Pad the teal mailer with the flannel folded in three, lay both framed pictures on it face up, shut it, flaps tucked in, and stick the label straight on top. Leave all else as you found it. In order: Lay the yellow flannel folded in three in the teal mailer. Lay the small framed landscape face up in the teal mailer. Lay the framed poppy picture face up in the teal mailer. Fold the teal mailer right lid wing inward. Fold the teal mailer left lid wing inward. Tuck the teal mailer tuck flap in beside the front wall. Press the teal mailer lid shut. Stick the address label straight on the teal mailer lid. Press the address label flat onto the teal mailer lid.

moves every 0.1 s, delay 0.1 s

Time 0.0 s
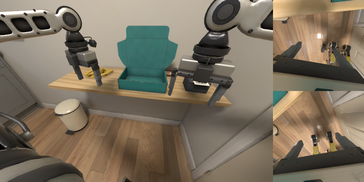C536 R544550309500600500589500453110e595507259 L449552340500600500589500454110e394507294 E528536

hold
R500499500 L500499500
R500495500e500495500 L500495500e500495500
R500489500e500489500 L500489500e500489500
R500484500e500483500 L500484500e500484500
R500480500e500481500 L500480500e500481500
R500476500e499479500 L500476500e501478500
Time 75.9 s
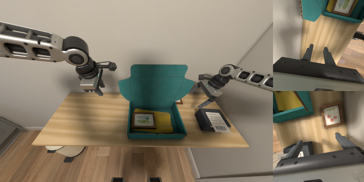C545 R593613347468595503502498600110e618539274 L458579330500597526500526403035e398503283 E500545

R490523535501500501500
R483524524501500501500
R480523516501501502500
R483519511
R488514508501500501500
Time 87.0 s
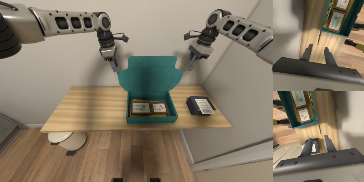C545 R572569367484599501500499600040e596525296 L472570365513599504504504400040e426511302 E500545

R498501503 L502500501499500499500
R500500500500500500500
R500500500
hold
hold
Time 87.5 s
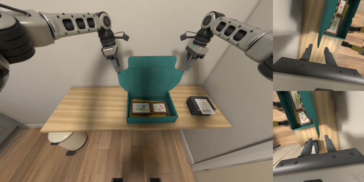C545 R571570369483598499500501600040e591526299 L474570367517599500504499400040e429514304 E500545

hold
R499505500 L501505500
R498510500 L502510500
R498515500 L502515499500499500500
R497518499501500500500 L503518499
R496519499501501500500 L503519499
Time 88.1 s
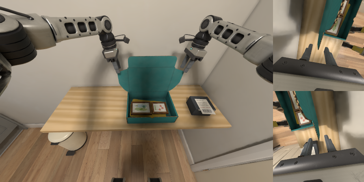C545 R570574369483599499500501600040e592528299 L475574366517599500505500400040e429515304 E500545

R497519499 L503519498
R497516499 L503516499501499499500
R498512499 L502512499
R499506500 L501506500
hold
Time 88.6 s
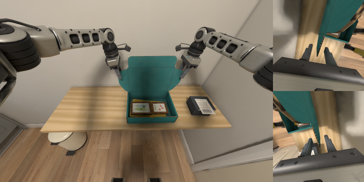C545 R568583368483599500500500600040e593532298 L476583366518598502506500400040e428520305 E500545

hold
hold
R500500500500500500460 L500500500500500500460
hold
hold
hold
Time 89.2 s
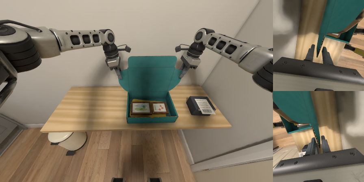C545 R568584368483599500500500600004e593533298 L476584366518598502506500400010e428520305 E500545

hold
L500500500
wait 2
R500500499501503500500 L500500499500497500500e499496499
R500500497501506500500 L500500497501494500500e497492499
R499500495501510500500e512497492 L500500495501491500500
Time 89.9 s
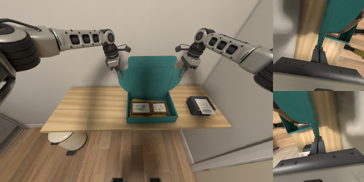C545 R568584368483599501503499600002e594533297 L476584365518598502509500400002e428519305 E500545

R499500494501513500500 L501500493501487500500
R499500492501517501500 L502500492501483500500
R498500490502520501500 L503500491502481500500
R497500489502521501500 L503501490502479500500
R496501489502522501500 L504501489502478499500
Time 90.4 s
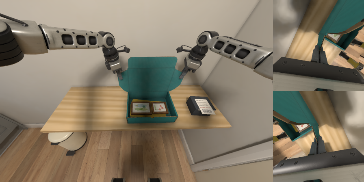C545 R568584364484598510532496595002e602533292 L477584361516598511537504407002e423515302 E500545

R495501489502522501500 L505501488502477499500
R495501488503522502500 L506501488503477499500e500485495
R495502488504522502500e513497487 L506502488503478499500e503483495
R494502488504522502500 L507502488504478498500
R493502489504522503500 L507503489504478498500
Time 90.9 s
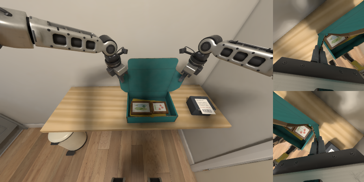C545 R565585357487597522568492573002e610532285 L480585355512597523572507431002e421507299 E500545

R493503488504522503500 L508503489504479498500e504496500
R493503488505521504500 L508504488505479497500
R492504488506521504500 L508505488506479496500e505499501
R492505488508520505500 L508506488507479496500e504502502
R492507488508520505500 L509507488508480495500e507502503
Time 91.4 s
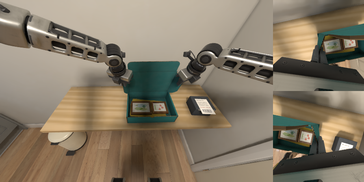C545 R561587351493593536592492539002e615533279 L484587349506593537594508466002e423503299 E500545

R492507488509520506500 L509507488509481495500
R493508488509519506500 L509508488509481494500
R494509488510517506500 L508510488510483494500
R495511487512514506500 L506512487512485495500
R497515485516509505500 L504516485515490496500
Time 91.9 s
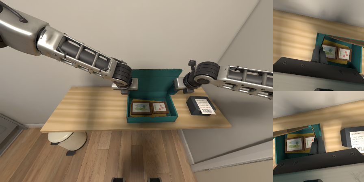C545 R557591344498584555600499505002e618537275 L488591342499583555600501500002e429505301 E500545

R499519484519505503500 L502519484518495498500
R500522484520503502500 L501522484520497499500e518536512
R500523486521501501500 L501524485520498500500e513550512
R501524488520500500500 L500525487520499500500e511560508
R501523490519500500500e500514495 L500524489519500500500e509560502
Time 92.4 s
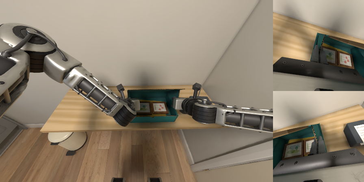C545 R557602336499557582600504499002e621548266 L489602334497557582600496506002e438521306 E500545

R500521492517501501500e494521496 L500522492517500500500e507553498
R500518495514501501500 L500519495514500500500e506543495
R500513497510500500500 L500514496510500500500e502531495
R500508498506500500500 L500509497506500500500e501521495
R499504499 L500505499e500511497
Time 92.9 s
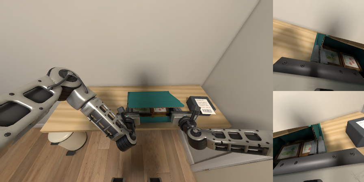C545 R557612332498532595600504500002e619559263 L490612331497532595600495505002e442547305 E500545

L500502500500500500500
L500501500
hold
L500501500500500500528
hold
hold
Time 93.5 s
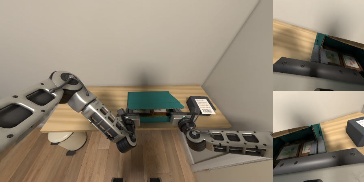C545 R557612332498531595600505500002e618560263 L490612330497530595600495505017e442550305 E500545

hold
L500499498
L500495485e495509497
L500490473501503500500e488516494
L499486477506513501500e478510495
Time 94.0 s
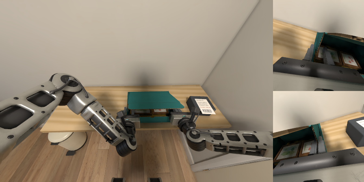C545 R557612332498531595600505500002e618560263 L490611326497531595600495504030e441552304 E500545

L498483487513523503500e469500496
L497483495519527505500e465496495
L497483498523527505500e465496493
L498484498525526506500e459500488
L498484497526524507500e455503482
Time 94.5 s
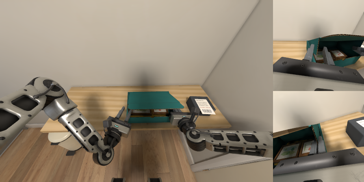C545 R557612332498531595600505500002e618560263 L489602320537503593592508463030e426553301 E500545

L497485496526524509500e457498481
L498487495526525510500e463492483
L499489495525525511500e471487487
L498490494523525512500e475482489
L497491493522525514500e480478492
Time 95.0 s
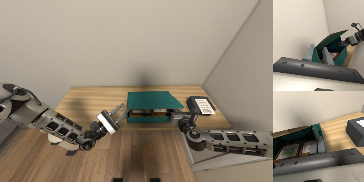C545 R557612332498531595600505500002e618560263 L487595318576476560563548439030e405551292 E500545

L497491493522525515500e485478494
L496492493522525516500e489477496
L496494492522524516500e491475497
L501495492519521515500e496481499
L509496493516518514500e497486499
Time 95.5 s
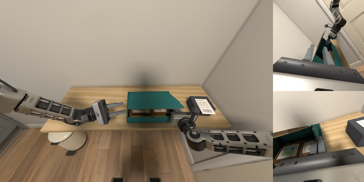C545 R557612332498531595600505500002e618560263 L485591314599488511516584448030e397538289 E500545

L518498495510511509500e500500500
L524499497e503508502
L517499499
hold
hold
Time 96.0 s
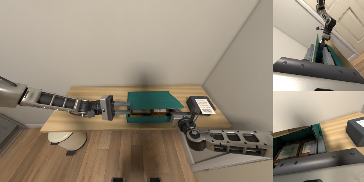C545 R557612332498531595600505500002e618560263 L494590312600498497501590457030e397537290 E500545

hold
hold
hold
L499500501
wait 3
L500500500500500500470
hold
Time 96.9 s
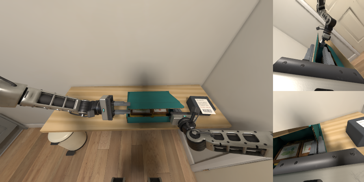C545 R557612332499531595600505500002e618560263 L494590312600498497501590457030e397537290 E500545

hold
hold
hold
hold
R500500500500500500518
hold
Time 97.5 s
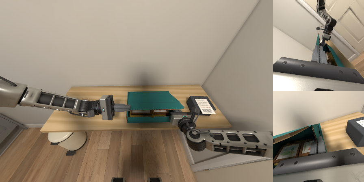C545 R557612332498531595600505500003e618560263 L494590312600498497501590457002e397537290 E500545

hold
hold
R500498493
R500493479499500500500
R496494470493501497500
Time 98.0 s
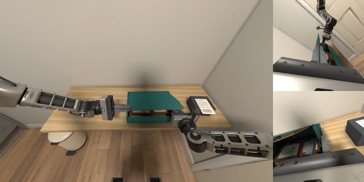C545 R557611330498531595600505500020e618560262 L494590312600498497501590457002e397537290 E500545

R488500468484502491500
R481505472476502486500e487507520
R477507477471501484500e478509533
R476504479469499484500e472508538
R475498479468497485500e468505540
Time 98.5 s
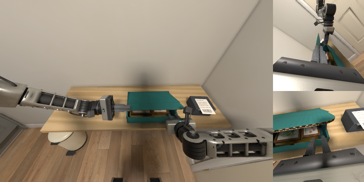C545 R548612315510564577599484500020e615562267 L494590312600498497501590457002e397537290 E500545

R476487479469494486500 L500501500501500500500
R477476479470489488500 L500502500504500500500
R480466481472484491500e478473535 L500503499508500500500
R483457485474479494500e487450534 L500505499512500500500
R485454493479474497500e495441524 L500506499516500500500
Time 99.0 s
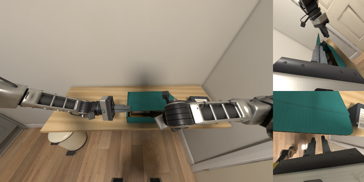C545 R537601303517592537589470534020e600558287 L494591312600498497501594465002e397538289 E500545

R487457504486470500500e504453509 L500507499519500500500
R490467519494468501500 L500508499520500500500
R493480533502467501500 L500508499521500500500
R496495544508467499500 L500508500522500500500
R499506550511468497500 L500508501523500500500
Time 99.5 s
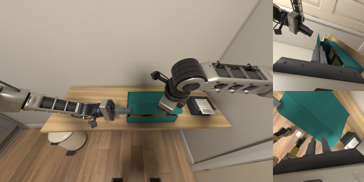C545 R531584312501596529554475580020e602538292 L494595311600500496500600499002e397542288 E500545

R500515548511470497500 L500508502522500500500
R500521543511473498500 L500508503522500500500
R500523535509478498500 L500508504522500500500
R499520526507483499500 L501508504522500500500
R499514516504489500500 L501508504522499500500
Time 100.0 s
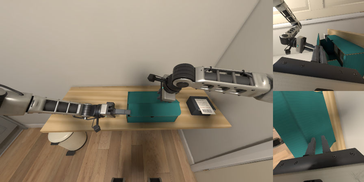C545 R531593335487589543509458590020e606541288 L494600313600502496499592538002e397546287 E500545

R500506507502495501500 L500508504522499500500
L500507505522500500500
R500501499500500500500 L500507506522500500500
R500502499 L500506506522500500500
R500502499 L500506507522500500500
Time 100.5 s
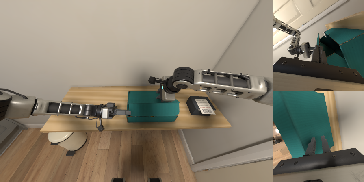C545 R531596338483588544502456590020e607543287 L494604315600504498499570572002e397550286 E500545

R500502499 L500506507522500500500e504504502
R500502499 L500505508522500500500
R500503498 L500507507522500500500
R500506496 L500509506524500500500e506506503
R500509495 L500513505523500500500e507507503
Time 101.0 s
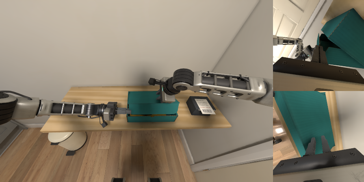C545 R531597337483588544503456590020e607543286 L494608319600505499499535594002e399553287 E500545

R500512493 L500515503521500500500e506511500
R500513493 L500516501516500499500e506511499
R500511494 L500513500511500499500e507507502
R500508496 L500508499507500499500
hold
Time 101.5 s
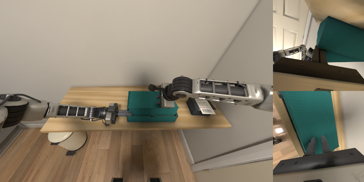C545 R531603334483588544503456590020e607546285 L493615320600506501499507600002e403558288 E500545

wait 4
L501498500
hold
L501498500502500499500
hold
hold
L500498500501500499510
hold
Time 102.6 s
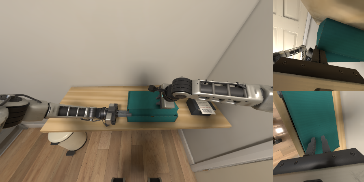C545 R531603333484588544503456590020e607546285 L494615320600506501499505600002e403558288 E500545

hold
L500501500
L498501500
L490500497
L481498496499498500500
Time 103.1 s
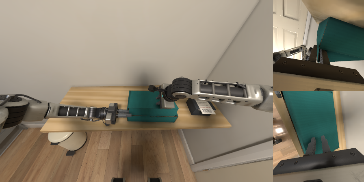C545 R531603333483588544503456590020e607546285 L493615320600505501499505600012e403558288 E500545

L477493501494491497500
L478489507488483494500
L484486511483476493500
R500501501 L489486513480473492500
R500503500 L490486514479472491500
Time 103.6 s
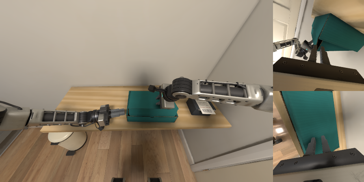C545 R531603333483588544503456590020e608547285 L483610322597500524476521595012e392557278 E500545

R500506499 L490487513479472492500
R500509498 L490489512480475493500
R500510497 L491491510481478494500
R500510497 L491491510482479494500
R500510497 L491490509482480494500
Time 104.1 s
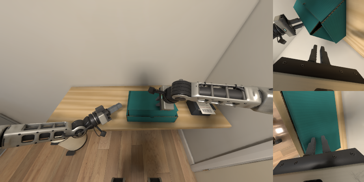C545 R531606333483588544503456590020e607548285 L478603328575506566443558559012e384560264 E500545

R500510497 L491490509481481494500
R500511497 L490490509480480494500e499487511
R500512497 L489489509478479494500e501482518
R500513497 L488490507475478494500e503484518
R500512497 L487490504473477493500e506486518
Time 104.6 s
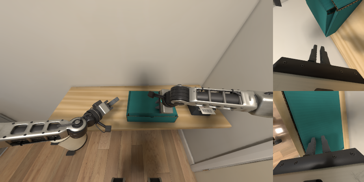C545 R531611331483588544503456590020e607550284 L473597333547527584438578510012e383556265 E500545

R500511498 L487489502473476494500e507483522
R500509499 L486488501473476495500e508479524
R500506499 L486487500472477495500
L486485498472476494500
L487483496473477494500
